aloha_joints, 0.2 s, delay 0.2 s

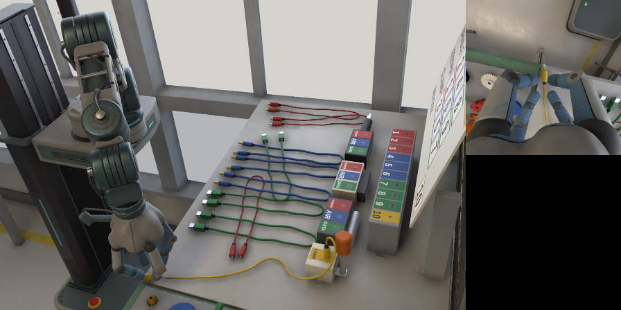R joints 22 31 31 93 -1 55 -112, 468 -401 904, 0 0 -100, 52 86 1, 30, tips 0 -24 158, 24 0 157, 0 24 158, -24 0 158. Torso joints 582. Base. Camera 953 -899 1634, -37 72 -59, 92 38 -12
[0.387, 0.543, 0.549, 1.626, -0.010, 0.968, -1.951, 0.18, 0.000, -0.024, 0.158, 0.024, 0.000, 0.157, 0.000, 0.024, 0.158, -0.024, 0.000, 0.158, 0.582, 0.000, 0.000, 0.000]

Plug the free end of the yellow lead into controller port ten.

[0.385, 0.545, 0.553, 1.635, -0.008, 0.953, -1.951, 0.12, 0.000, -0.018, 0.158, 0.020, 0.000, 0.158, 0.000, 0.018, 0.158, -0.018, 0.000, 0.158, 0.582, 0.000, 0.000, 0.000]
